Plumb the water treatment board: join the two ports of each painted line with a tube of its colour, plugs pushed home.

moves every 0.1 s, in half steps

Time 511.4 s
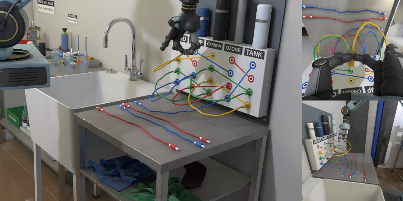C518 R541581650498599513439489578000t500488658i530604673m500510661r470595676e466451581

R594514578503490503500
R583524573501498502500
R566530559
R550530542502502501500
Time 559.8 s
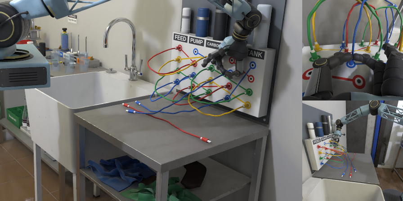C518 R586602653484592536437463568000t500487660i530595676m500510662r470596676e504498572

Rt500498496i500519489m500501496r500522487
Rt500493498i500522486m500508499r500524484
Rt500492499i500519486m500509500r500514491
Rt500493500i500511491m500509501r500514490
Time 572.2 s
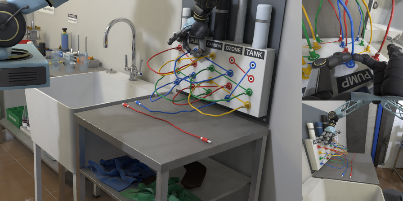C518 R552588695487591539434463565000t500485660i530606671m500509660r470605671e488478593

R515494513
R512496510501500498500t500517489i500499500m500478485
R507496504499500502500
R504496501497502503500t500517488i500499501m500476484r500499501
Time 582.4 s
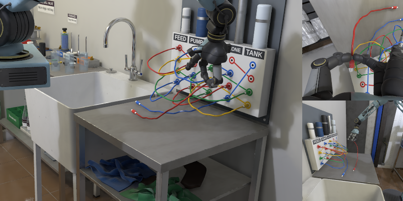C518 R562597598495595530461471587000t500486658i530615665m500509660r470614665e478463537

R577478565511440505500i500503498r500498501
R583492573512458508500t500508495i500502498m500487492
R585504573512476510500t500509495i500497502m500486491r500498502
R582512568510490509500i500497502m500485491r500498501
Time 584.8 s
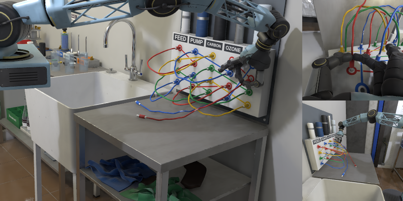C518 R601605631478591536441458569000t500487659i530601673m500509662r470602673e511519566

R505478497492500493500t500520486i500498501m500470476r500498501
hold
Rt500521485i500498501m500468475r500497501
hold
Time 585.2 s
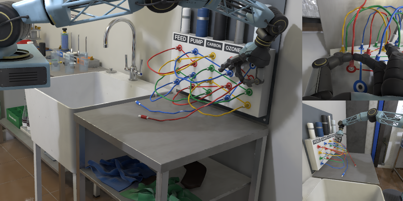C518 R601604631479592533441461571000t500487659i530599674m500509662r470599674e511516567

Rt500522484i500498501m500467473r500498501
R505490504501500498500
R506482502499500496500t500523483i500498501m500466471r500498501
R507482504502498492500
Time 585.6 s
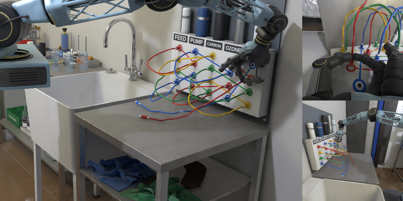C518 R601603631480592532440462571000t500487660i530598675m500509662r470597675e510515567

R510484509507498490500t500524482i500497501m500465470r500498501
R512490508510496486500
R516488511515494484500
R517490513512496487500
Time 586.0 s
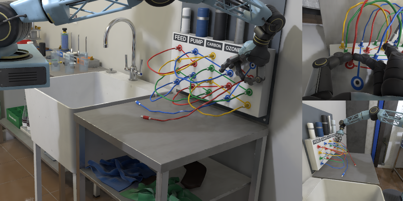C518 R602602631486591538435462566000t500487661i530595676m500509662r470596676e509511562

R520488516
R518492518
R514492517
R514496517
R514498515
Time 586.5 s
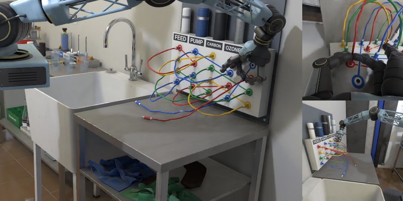C518 R603602631487591539434463565000t500487661i530595676m500509662r470596676e509511561

R511498512501500498500
R506498508498500499500
R501498504497502503500
R499500504494506507500
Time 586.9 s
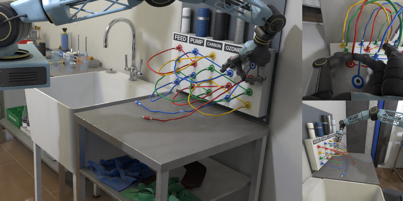C518 R603602632486592538435463566000t500487661i530595676m500509662r470596676e509512562

R499500502494504505500
R499500502498502501500
hold
Ri500499501m500465471r500499501
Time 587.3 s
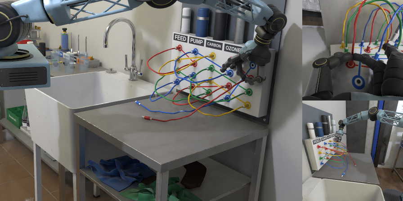C518 R603602632484592536437463568000t500487660i530595676m500509662r470596676e510513564

R499500502t500522484i500498501m500468475r500497501
Rt500518486i500503499m500473479r500502499
Rt500506493i500515492m500489490r500516491
Rt500495498i500523487m500505497r500528483
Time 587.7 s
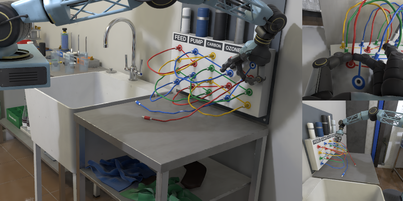C518 R603602632484592536437463568000t500487660i530598674m500509662r470599674e510513564

Rt500493499i500520488m500509499r500524484
Rt500492499i500516489m500511500r500515489
Rt500495499i500510491m500507500r500507494
Rt500498499m500503500
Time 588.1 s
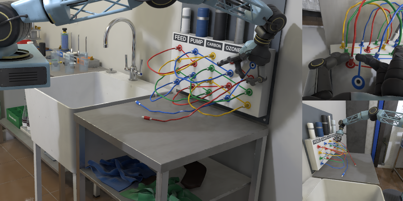C518 R603602632485592536437463568016t500480658i530621660m500518660r470623658e510512564

hold
R499500498m500499500
R495500496i500501500
R488496490
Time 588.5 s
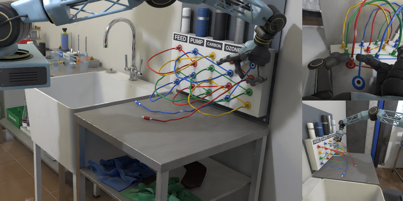C518 R602602631485592536437463568016t500479657i530625656m500518660r470625657e509512563

R482490484
R470472474
R456452464498500499500
R441448451494500498500
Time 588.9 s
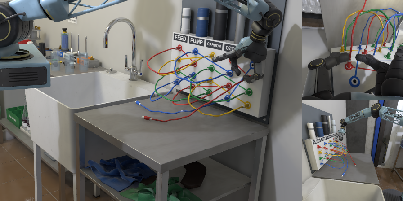C518 R598599627485592536437463568016t500479657i530625657m500518660r470625657e505500556

R428462441488498497500e453414432
R419478436483494493500e448418430
R406490437482488490500e440412451
R393502447482478490500e438414471
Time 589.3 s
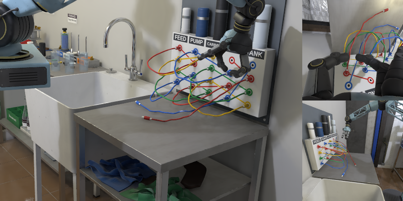C518 R579592612490596525432475569016t500479657i530624657m500518660r470625657e493480543

R383522472485460494500
R385542495490444497500
R390554517492432498500
R394558533494424498500
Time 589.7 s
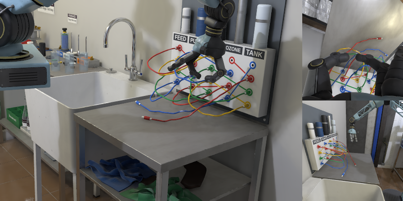C518 R553600610488599512409484539016t500479657i530624657m500518660r470625657e485470540

R400560543497424497500
R407560547497424497500
R412558551497424497500e525528516
R416558552499424496500
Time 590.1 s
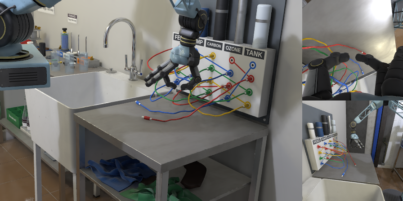C518 R532613620487599502402488482016t500479657i530624657m500518660r470625657e488473544

R419560553501426496500
R422558558501426496500
R427558562501426496500
R437554558502432494500
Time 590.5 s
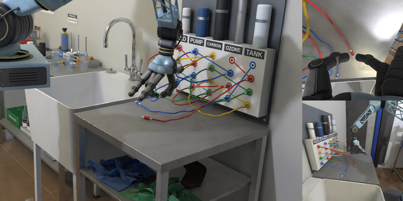C518 R516626632491600496428491432016t500479657i530624657m500518660r470625657e494480554

R446546549501444496500
R460532536502458499500
R480516519502480499500
hold
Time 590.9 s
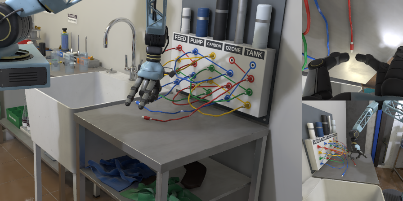C518 R507634640495600495453493412016t500479657i530624657m500518660r470625657e497484562

R500498500500500500500
hold
hold
R506520495500498500500
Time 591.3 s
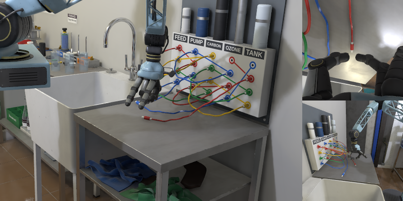C518 R507633640495600495453493412016t500479657i530624657m500518660r470625657e497484562

R511542491499494502500e522538496
R514556489501490504500
R514558489501490502500
R506550493
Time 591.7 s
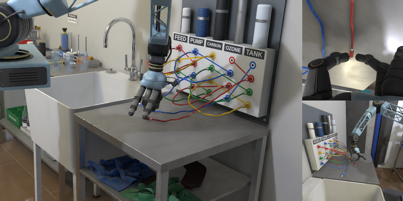C518 R510644638493600494459492409016t500479657i530624657m500518660r470625657e502494562

R502542499500498500500
R502534501
R500526500
R498512499
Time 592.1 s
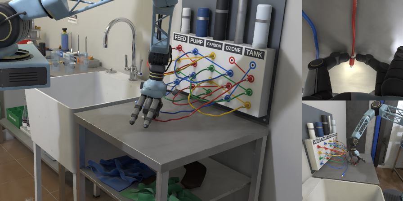C518 R510652638493600494460492409015t500479657i530624657m500518660r470625657e505499564

hold
Rt500500501
R501502498
Rt500501501m500499500
Rt500504501m500495500
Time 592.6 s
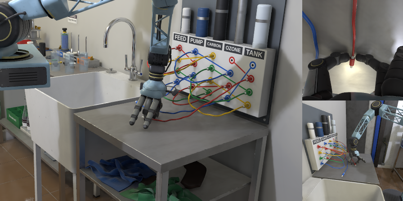C518 R510652638493600495460492409014t500480657i530624657m500517660r470625657e505499564

hold
Rt500504501m500495500
Rt500500501m500499500
Rt500505497i500498501m500489494r500497503
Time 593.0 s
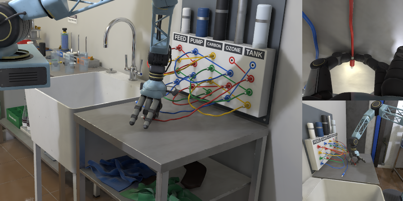C518 R510652638493600495460492409006t500484657i530624657m500513660r470625657e505499564

Rt500512492i500495504m500478485r500493506
Rt500518487i500493506m500471477r500493506
Rt500519488i500492506m500471479r500492506
R500492500t500517490i500492506m500474483r500492506
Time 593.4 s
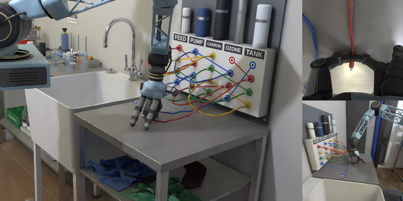C518 R510653638493600494460492409000t500486655i530616664m500509658r470616664e505499564

R500484500t500517491i500492506m500474482r500492506
R500476500t500518489i500492505m500472480r500492505
R500468500t500519488i500492505m500471478r500492505
R500458500t500519488i500492505m500470478r500493505
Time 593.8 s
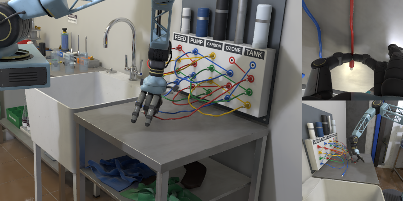C518 R510647638493600494460492409000t500487657i530607670m500510659r470607670e503495563

R500454500t500520487i500492505m500469477r500492505e489474482
R500470500i500492504r500495503
Ri500495502m500468476r500500499
Rt500521486i500497501r500500499
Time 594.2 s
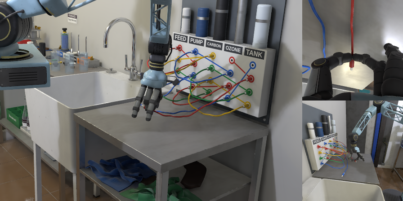C518 R510642638493600494460492409000t500487657i530598675m500509660r470602673e501492560

R500500500i500496501m500468475r500498501
R502494499500502500500r500495503
R511476497500512500500r500494503
R521454494498524501500t500521485m500467474r500497501
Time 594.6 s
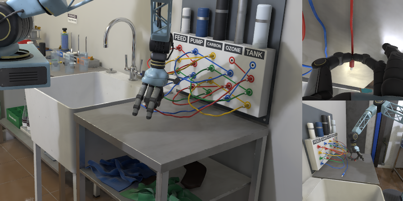C518 R511639638493600495456492410000t500487658i530594676m500510660r470598675e501490560

R531428488498536501500
R536410484498546501500r500498500
R535400473497558503500
R531400465496568507500e460446459
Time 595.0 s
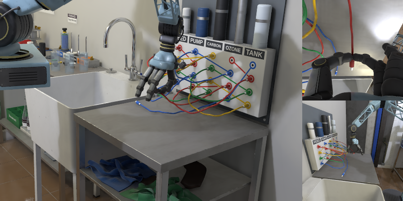C518 R519618633489599496424489436000t500487658i530594676m500509660r470594676e493478554

R533410466495572509500
R538420472497574512500
R544424480498574512500
R551426484500574513500
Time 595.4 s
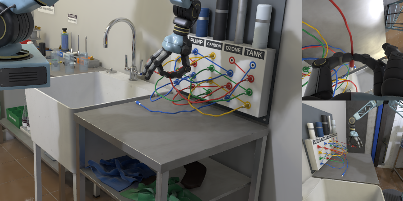C518 R527600627481598503403482487000t500487658i530594676m500509660r470594676e486469547

R556426486503574511500
R558426488503574511500
R561424491503574509500
R566426497505572510500
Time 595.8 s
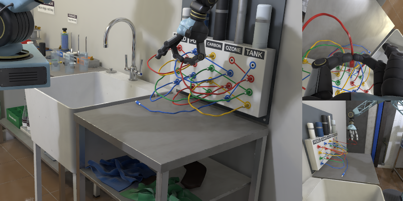C518 R540583625479596517413474541000t500487658i530594676m500509660r470594676e481464543

R577432508509570511500
R589442522511564512500
R600466544511544514500
R602494564511524514500
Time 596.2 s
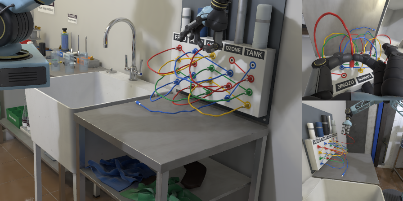C518 R560572632480592533439462569000t500487658i530594676m500509660r470594676e484468545

R595522572509510511500
R584540569508502507500
R565554555507498504500
R546564541
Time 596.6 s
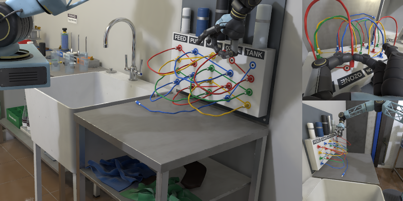C518 R577581646475589538443454568000t500487658i530594676m500509660r470594676e500489557

R531558528
R519546520
R510528509
R503512503
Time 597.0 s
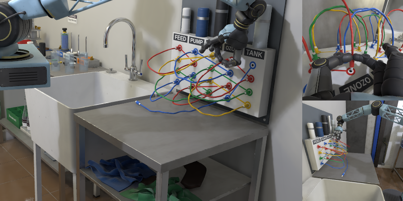C518 R581589649475589538443454568000t500487658i530594676m500509660r470594676e504498562

hold
hold
hold
R507502504
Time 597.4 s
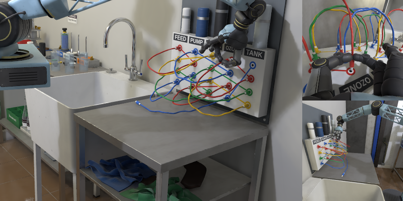C518 R581589649475589538442455568000t500487658i530594676m500509660r470594676e504498562

R512504508
R510508509
R508506509
R506504508
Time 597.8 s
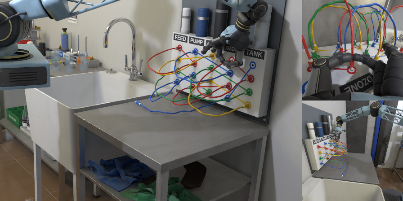C518 R583590651475589538442455568000t500487658i530594676m500509660r470594676e505501565

R503504509
R505496506493500494500
R508486502488500490500t500520486i500499501m500469476
R506486502492500493500t500517489i500498501m500473481r500498501
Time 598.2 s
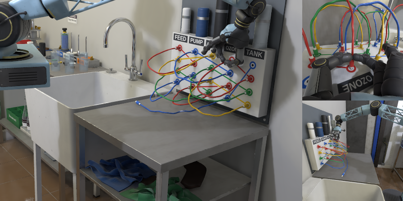C518 R584589652479592534441460570000t500487658i530594676m500509661r470594676e505499568

R506494502497500497500t500519487i500499501m500471478r500499501
Rt500521485m500468475
Rt500522484i500501500m500467473r500501500
hold
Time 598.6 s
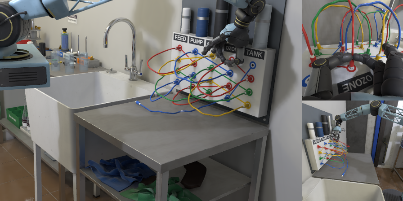C518 R584589652479592533440461570000t500487658i530594677m500509661r470594677e504499568

R504492501501500498500
R504486501499500496500
R505484504502500494500
R508486507505498491500
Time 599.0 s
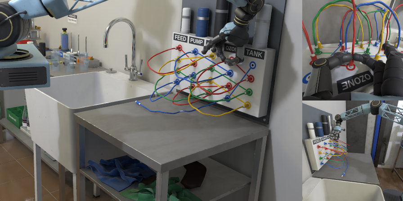C518 R585588652482592533439463570000t500487659i530594676m500509661r470594677e504497568

R512490508510496486500
R512492508515494484500
R516488509512496487500
R519488514
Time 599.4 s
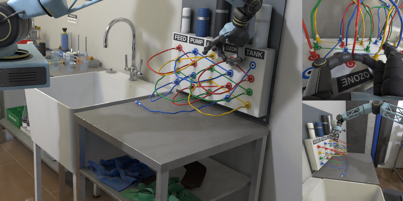C518 R586588653487591539434463566000t500486660i530594676m500509661r470594677e503495563

R516490515
R513490512503500497500
R513494512t500524482m500466472
R513496512
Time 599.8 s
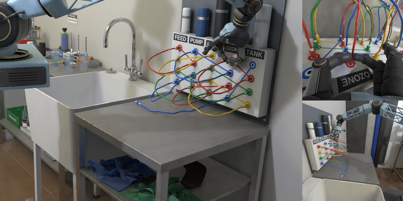C518 R586588653487591539434463565000t500486660i530594676m500509661r470594677e503496564

R510496509
R505496506500500500500
R501498502495502503500
R500500500492504506500
